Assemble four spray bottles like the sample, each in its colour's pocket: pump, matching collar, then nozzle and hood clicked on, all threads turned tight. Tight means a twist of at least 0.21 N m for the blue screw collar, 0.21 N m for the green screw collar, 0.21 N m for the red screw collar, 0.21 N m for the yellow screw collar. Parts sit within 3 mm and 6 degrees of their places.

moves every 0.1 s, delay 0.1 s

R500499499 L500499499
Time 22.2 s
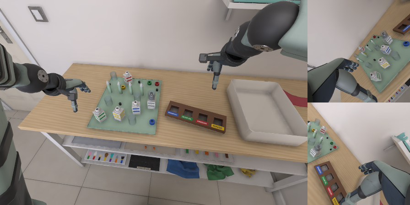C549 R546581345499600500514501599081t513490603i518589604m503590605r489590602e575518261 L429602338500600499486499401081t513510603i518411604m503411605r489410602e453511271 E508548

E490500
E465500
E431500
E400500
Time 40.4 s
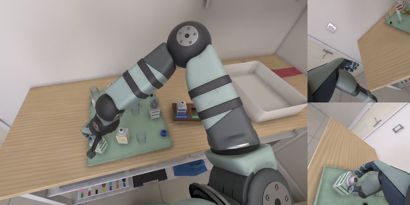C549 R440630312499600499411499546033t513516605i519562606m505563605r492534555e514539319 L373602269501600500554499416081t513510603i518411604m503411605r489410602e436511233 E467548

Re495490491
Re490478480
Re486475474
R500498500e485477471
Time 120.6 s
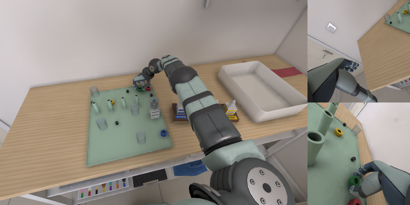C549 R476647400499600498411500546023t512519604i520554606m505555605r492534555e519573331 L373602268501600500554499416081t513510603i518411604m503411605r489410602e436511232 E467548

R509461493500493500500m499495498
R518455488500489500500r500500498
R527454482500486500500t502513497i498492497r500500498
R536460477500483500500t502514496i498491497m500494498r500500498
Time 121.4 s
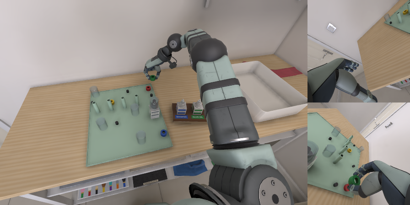C549 R497617388500600499400500510022t513520604i520554606m505555605r492534549e533550329 L373602269501600500554499416081t513510603i518411604m503411605r489410602e436511232 E467548

R552497468499478500500e539489492
R552499468499478500500e538493492
R551500468499478500500e536495491
R551501468499478499500r499501499e532495490
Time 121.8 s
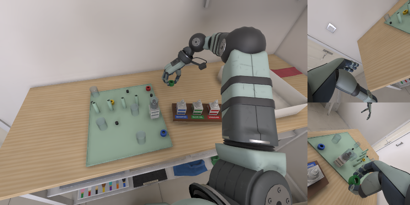C549 R519615375499600498403499477022t513520604i520554606m505555605r492535548e549544325 L373602269501600500553499416081t513510603i518411604m503411605r489410602e435511233 E467548

R550502469500479499500e527496491
R545503472500481500500e522498491
R539504475499483499500e517499493
R529505481499487499500e511500496
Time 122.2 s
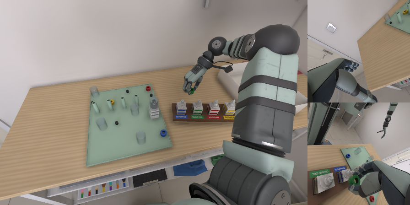C549 R539616363499600499414499449022t513520604i520554606m505555605r491536547e561541320 L373602269501600500553499416081t513510603i518411604m503411605r489410602e435511233 E467548

R519505487499492500500
R509503493500496500500
hold
R499500499500500499500
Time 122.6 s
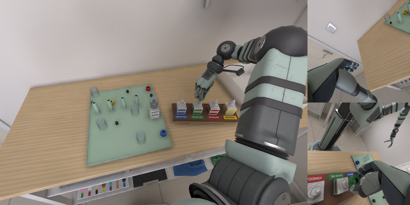C549 R549618357500600498422498437022t513520604i520554606m505555605r491536547e564541319 L373602269501600500554499416081t513510603i518411604m503411605r489410602e435511233 E467548

R499499499
R499500499
R499505498
R498511498
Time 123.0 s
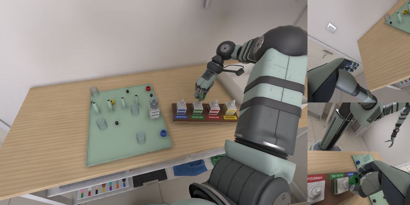C549 R549618357500600498422499437022t513520604i520554606m505555605r491536547e564541319 L373602269501600500554499416081t513510603i518411604m503411605r489410602e435511233 E467548

R498513499501500501500
R499513499e497503503
R499511498t501517495e498503502
R499508498e498504503
